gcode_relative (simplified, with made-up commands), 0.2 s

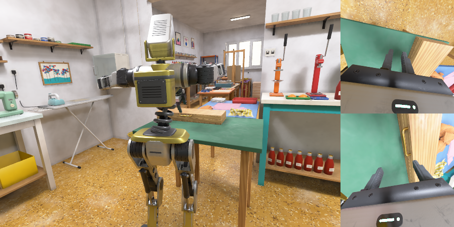R 357 -45 150, 49 -12 -87, 84 -21 50, 81. L 422 229 157, 20 -5 -98, 95 -23 21, 23. Base. Camera -855 -281 399, 94 26 -23, 25 -97 -5

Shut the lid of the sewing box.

M2
